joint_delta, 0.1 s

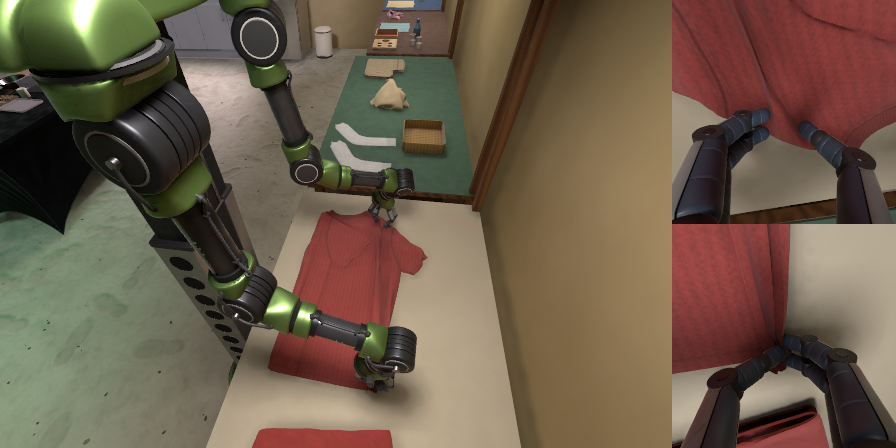R joints 5 1 78 -2 -110 -5, 418 -253 828, 16 0 -99, 99 -1 16, 0, tips 0 -6 142, 12 7 145, -12 7 144. L joints 18 3 72 -25 -106 -41, 384 362 819, 1 -1 -100, -92 38 -2, 31, tips 0 24 146, 12 -23 147, -12 -23 147. Torso joints 793. Base. Camera 399 -549 1748, -15 68 -72, 98 17 -5

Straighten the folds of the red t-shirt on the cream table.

R500500501500500500500t500514493i500487494m500487494 L507486531508500495502t500503501i500500500m500500499 B500500500
